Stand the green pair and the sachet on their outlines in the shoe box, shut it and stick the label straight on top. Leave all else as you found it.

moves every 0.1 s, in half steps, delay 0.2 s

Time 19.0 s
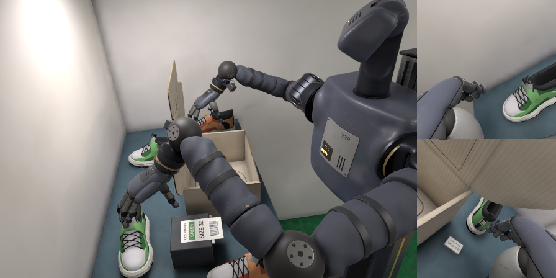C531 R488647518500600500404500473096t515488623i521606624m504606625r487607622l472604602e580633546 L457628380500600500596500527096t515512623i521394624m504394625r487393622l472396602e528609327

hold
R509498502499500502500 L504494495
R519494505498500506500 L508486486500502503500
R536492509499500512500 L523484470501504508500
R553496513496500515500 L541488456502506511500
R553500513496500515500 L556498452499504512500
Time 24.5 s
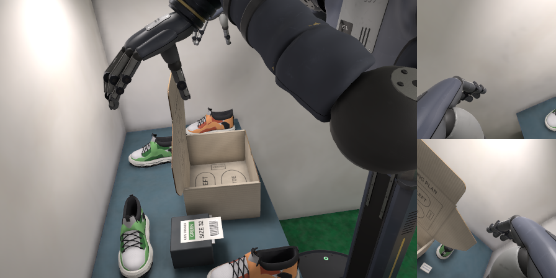C531 R500566521486599496405486474096t515488623i521606624m504606625r487607622l472604602e595565536 L474547367487599496596514526096t515512623i521394624m504394625r487393622l472396602e540533309

R500484500e501482498 L501484498e501482498
R500492500 L500490500
R500496500
L500498500
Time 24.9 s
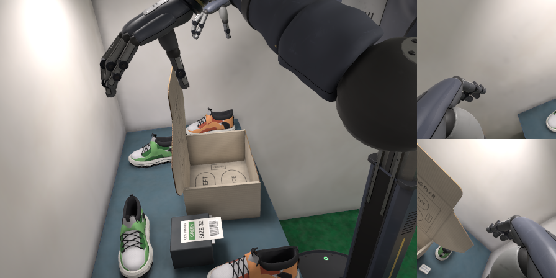C531 R500563521487599497405486474096t515488623i521606624m504606625r487607622l472604602e596560536 L474544367487599496596513526096t515512623i521394624m504394625r487393622l472396602e540529308

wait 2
Rm500499500
Ri498500500m500485500r500492501l500499501
Ri496500500m500453485r500462496l502480507
Ri495500500m501445465r502437471l505448498
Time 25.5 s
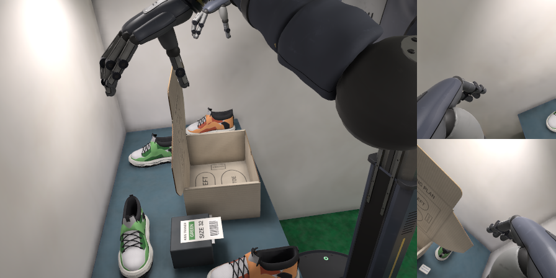C531 R500562521486599497405486474096t515488623i521606624m504602625r487605622l472604602e596560536 L474544367487599496596513526096t515512623i521394624m504394625r487393622l472396602e540529308

Rm502459453r502447450l507438471
Ri498500500m502483465r502475452l505460452
Rl502487464
Rm501499495l500500483
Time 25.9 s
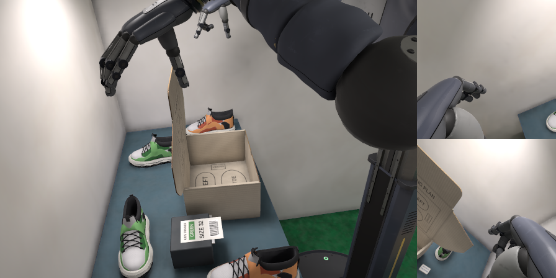C531 R500562521486599496405486474072t515488623i516604624m506545580r489540576l479538578e596560536 L474544367487599496596513526096t515512623i521394624m504394625r487393622l472396602e540529308

hold
R500500500500498500500t500508501i500492501m500500499r501500498l501501497
R498502499503492500500t500512501i500489501
R496508495504482501500t500513501i500488501r500500499
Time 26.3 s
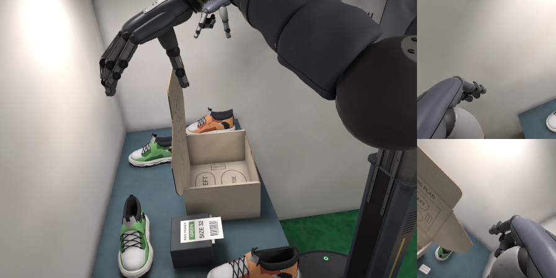C531 R500562521486599497405486474071t515488623i515605624m507544575r490540567l478538561e596560536 L474544367487599496596513526096t515512623i521394624m504394625r487393622l472396602e540529308

R493520492507472500500t500513500i500487500
R490534490509468502500t500504501i500494501
R488552486509466504500t500517500i500483500m500500498r500500498l500500498
R488568483509464504500t500503500i500497500m499500500r500501500l500500499
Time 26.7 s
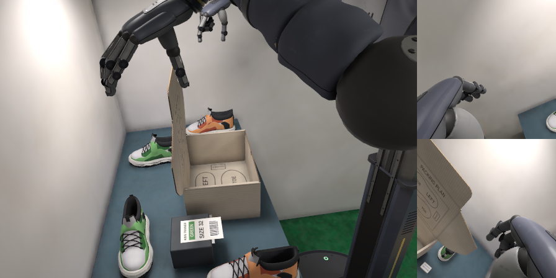C531 R499567520486599499412487455045t515505625i516587625m506544574r490540566l479539560e594560537 L474544367487599496596513526096t515512623i521394624m504394625r487393622l472396602e540529308

R485580481509464504500t501516499i501485499m500500499r500500499l500500499
R482588484508466506500t500496500i500505500m500500501r500500501l500500501
R481594485507466508500
R481598488508466509500t499493500
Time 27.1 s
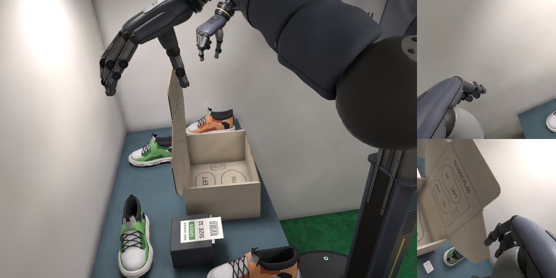C531 R495584516483598502428488432028t516516625i516576626m506544573r490540565l479539559e594563535 L474544367487599496596514526096t515512623i521394624m504394625r487393622l472396602e540529308

R482600491510466507500
R482598494510464507500
R484596495508464509500
R485592496508466509500
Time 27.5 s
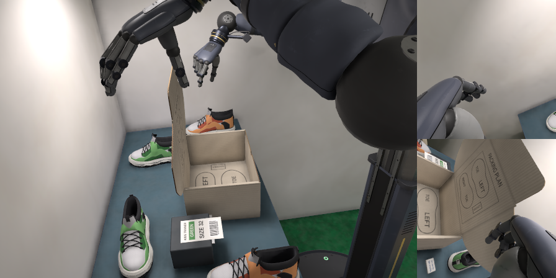C531 R490607514477597502449490415039t515510625i515584626m506544574r490540566l479539560e589567533 L474544367487599496596514526096t515512623i521394624m504394625r487393622l472396602e540529308

R486588495508466509500
R489584494508466509500
R490580493507466510500
R491580488507464510500
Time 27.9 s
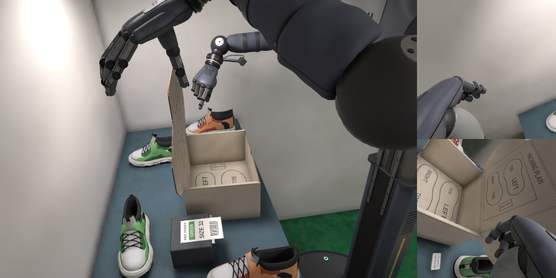C531 R487627513470595501474493404039t515510625i515584626m506544574r490540566l479539560e582572531 L474544367487599496596514526096t515512623i521394624m504394625r487393622l472396602e540529308

R492580487507464508500
R492582487507466508500
R491584486506468509500
R491580486504472508500
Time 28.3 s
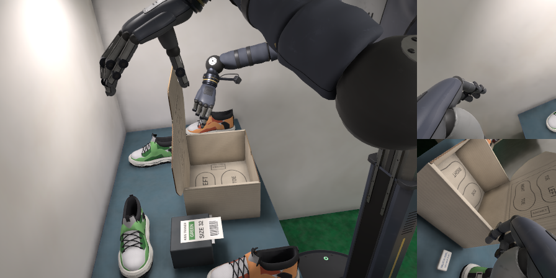C531 R485645510464593497501497400039t515510625i515584626m506544574r490540566l479539560e572577526 L474544367487599496596514526096t515512623i521394624m504394625r487393622l472396602e540529308

R490572490504478505500
R490558493502484504500
R492540497
R497522498502496501500
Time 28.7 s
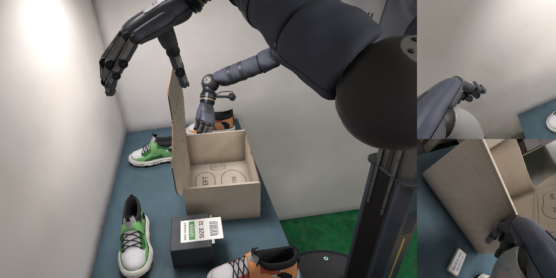C531 R482661508460591492518499402039t515510625i515584626m506544574r490540566l479539560e562582519 L474544367487599496596514526096t515512623i521394624m504394625r487393622l472396602e540529308

hold
hold
hold
hold
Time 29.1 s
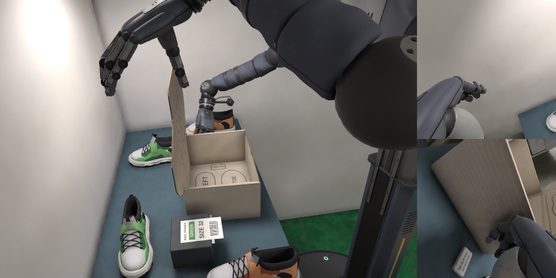C531 R482664507460591492520500402039t515510625i515584626m506544574r490540566l479539560e559583518 L474544367487599496596513526096t515512623i521394624m504394625r487393622l472396602e540529308

R497506500500504500500
R496514499500506500500
R492526497500508500500
R491534496500508500500
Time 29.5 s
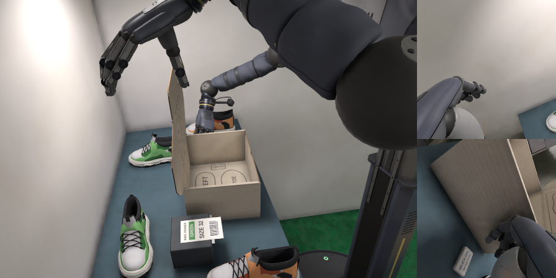C531 R481666507460591493518500402039t515510625i515584626m506544574r490540566l479539560e559583517 L474544367487599496596513526096t515512623i521394624m504394625r487393622l472396602e540529308

R491538496500506500500
R491538498
R493532500500502500500
R494524498
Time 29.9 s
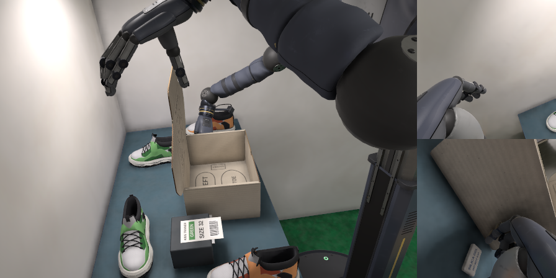C531 R479674507460591494514500401039t515510625i515584626m506544574r490540566l479539560e553585512 L474544367487599496596513526096t515512623i521394624m504394625r487393622l472396602e540529308

R497514500
R500514500t501504500i500497500
Ri500496500
Ri501495500
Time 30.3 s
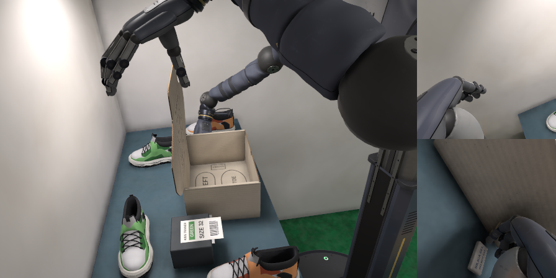C531 R478676507459591494513500401040t513509625i514584625m506544574r490540566l479539560e549585510 L475544366487599497596514526096t515512623i521394624m504394625r487393622l472396602e540529308

hold
R500512500
Ri501495500
Rt502499500i501495500
hold
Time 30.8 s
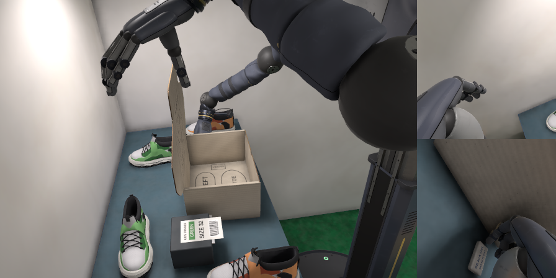C531 R478676506459591494513500401039t512509624i514583625m506544574r490540566l479539560e549585510 L475544366487599497596514526096t515512623i521394624m504394625r487393622l472396602e540529308

Ri501494500
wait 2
Ri502499500
Rt503505500i502495500l500500499
Rt503510500i502490500m500500497r500500497l500500497
Rt503513500i502487500l501500497
Ri502487499m500500497r500500497
Rt503511499i502487499m500500497r500500497l501501498
Rt503510499i502488499m500500497l501501498
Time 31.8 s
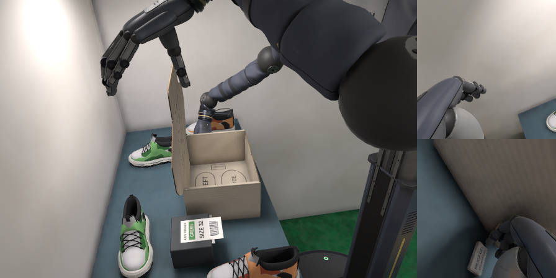C531 R478676506459591494513499401031t512515624i514578625m506544571r490540563l479539557e549585510 L475544366487599497596514526096t515512623i521394624m504394625r487393622l472396602e540529308

hold
R503510502t503510499i502488499m500500497r500500497l500500498
R505500504
R506484505501504498500t503511499i502487498m500500497r500501497l500500498
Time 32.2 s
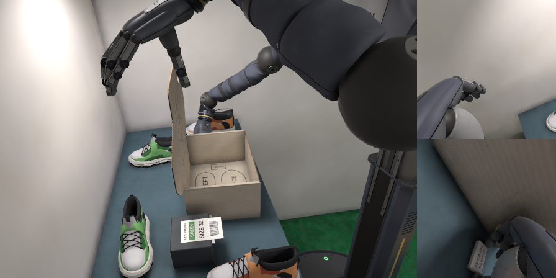C531 R478676506459591494513499401026t512518624i514575625m506544568r490540561l479540555e549585510 L475544366487599497596514526096t515512623i521394624m504394625r487393622l472396602e540529308

R511454508503510500500
R516426512502514501500t500509499i501492499m500500497r500501498l500501498
R521416516502522501500t500507499i501493499m500501498r500501499l500501499
R517420518503530502500t499509499i501492499m500501499r499502499
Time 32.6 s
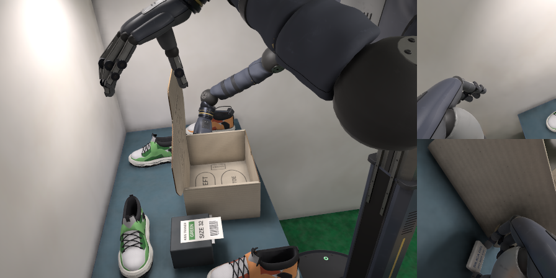C531 R479672507460591496509500400026t515518624i515573625m506544565r490541558l479540553e557585513 L473544367487599496596513526096t515512623i521394624m504394625r487393622l472396602e540529308

R512434517503534502500t500510498i501490498e571476532
R506450515503536502500t500511498i501489498
R503464510503536502500t501512498i502488498l500501499
R502470504504536501500t500508499i501491499m500500499
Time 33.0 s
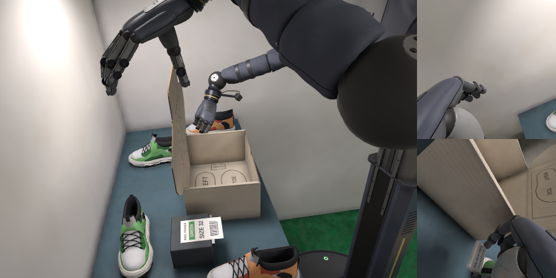C531 R483654511459591507488502401026t514518624i515573625m506545563r490542557l478541552e574581522 L474544367487599497596514526096t515512623i521394624m504394625r487393622l472396602e540529308

R504472495506536502500t500505499i501494499m500500501l501500500
R504472485506536502500m500500502r500499501l501499502
R503472472504536501500r500499502
R502472461504536501500i500495499m500500502e532532449
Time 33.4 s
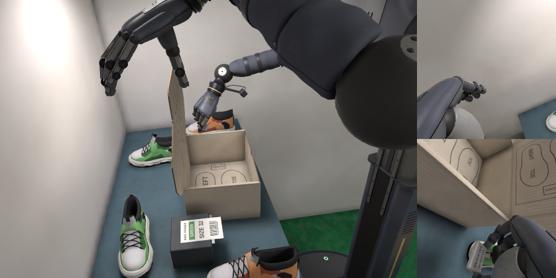C531 R484647513462590521462506408026t513518624i515573626m506545563r490543556l478542551e584579523 L474544367487599496596513526096t515512623i521394624m504394625r487393622l472396602e540529308

R503472450506538502500t501508499i501494499e531548423
R506472439506538502500t501509499i501492499e527552405
R509476432506536502500t501510499i501491498m500500499r500501499l500500499e522550389
R512478428508536503500t501511499i501490498m500500498r500501498e517540392
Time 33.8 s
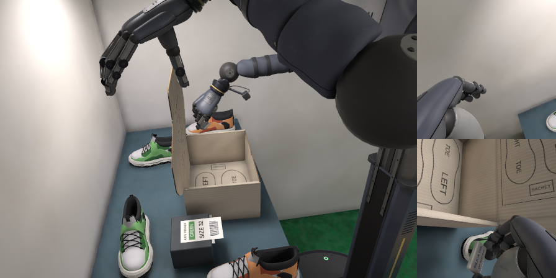C531 R485640503470588536435509425027t514517624i515573625m506545566r490542558l478541553e592588507 L474544367487599496596513526096t515512623i521394624m504394625r487393622l472396602e540529308

R516484426508536503500t501512499i501488498m500500497e515526408
R518488431508536503500t501513498l500501499e512518418
R520494435509536502500e510512424
R519498439509536502500e505508431
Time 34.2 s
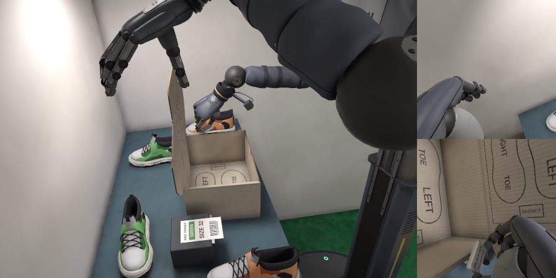C531 R488636490478586546418510443026t514518624i515573625m506545564r490543557l478541552e595594490 L474544366487599496596513526096t515512623i521394624m504394625r487393622l472396602e540529308

R517504448508536503500t500510499i501489498r500500499e499506442
R515510456507536500500t500512498i501488497e494506455
R513516470507536500500t500510499i501489498e485506464
R509522482506534499500t501512498i502489498e483504469
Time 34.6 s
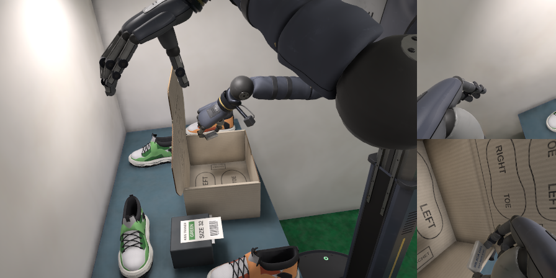C531 R493636475493583556405511472026t513518624i515573625m506545563r490543556l478542551e596597472 L474544366487599496596513526096t515512623i521394624m504394625r487393622l472396602e540529308

R504520491504526498500i502488498e482504481
R502514497503516500500e485504494
Rt501508499i501492499e493502500
R500502503500502500500t500505499i500495499m500500501r500500501
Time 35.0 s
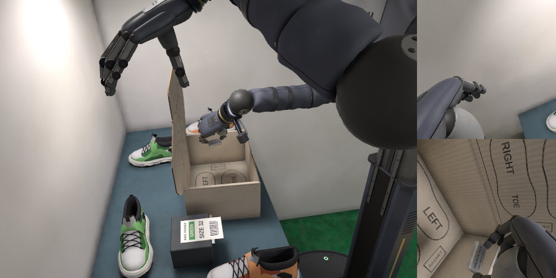C531 R495640471506581559401512494026t513518624i515573625m506545563r490543556l478542551e592597468 L474544367487599496596513526096t515512623i521394624m504394625r487393622l472396602e540529308

Rm500500502r500500502l501499501
Rm500500503r500499502l501499502
Rt501507499i501493499
R500510503t501509499i501492499m500500501e498500513
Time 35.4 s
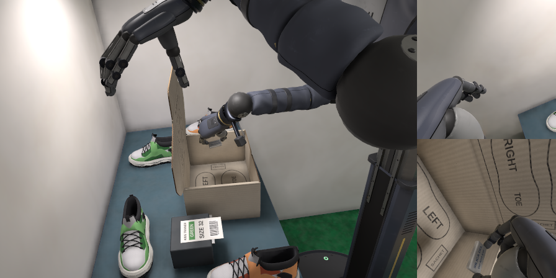C531 R495640472507581559401512496027t513517624i515573625m506545564r490542557l478541552e592597468 L474544367487599496596513526096t515512623i521394624m504394625r487393622l472396602e540529308

R501524508t501510499i501491499m500500499r500501499l500500499e494502528
R501544516t501511499i501490498m500500498e488502546
R500560520t501512499i501488498m500500498r500501498l500501499e481500561
R502570524t501510499i501489498m500500498l500501499e475498566
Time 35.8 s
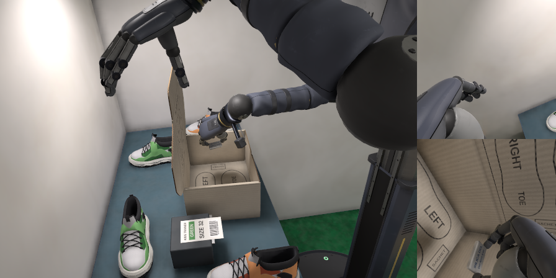C531 R495644473507580559401512496026t513518624i515573625m506545565r490542558l478541552e590598474 L474544366487599497596513526096t515512623i521394624m504394625r487393622l472396602e540529308

R503576525500500500500t501509499i501491499e472496564
R503574525t501508499i501492499e468494556
R502570524t501509498i501491498e467494547
R503558520t501510498i501489498e475496526
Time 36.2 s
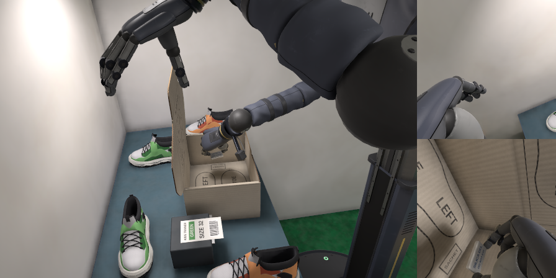C531 R496660478508580559401512497026t514518624i515573626m506545563r490543556l478542551e584597487 L474544367487599496596513526096t515512623i521394624m504394625r487393622l472396602e540529308

R504546515t501512498i501488498
R502534511t501511499i501490498
R501526508t500507499i500494499
R501516506t500506499i501495499m500500502r500500501l501499501
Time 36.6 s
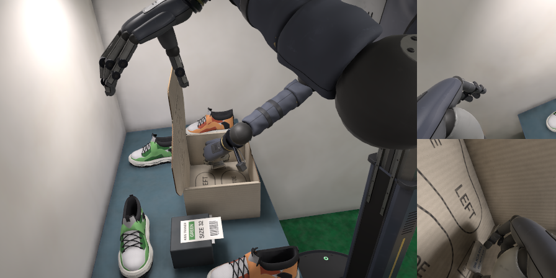C531 R496672482508580559401512497026t514518624i515573625m506545563r490543556l478542551e581596490 L474544367487599496596513526096t515512623i521394624m504394625r487393622l472396602e540529308

R500510503t500504500i500496500
Rt500498500i500502500m500500501l500500501
Rt500496501i500505501m500500499r500500499l500501499
Rt501495500i501506500
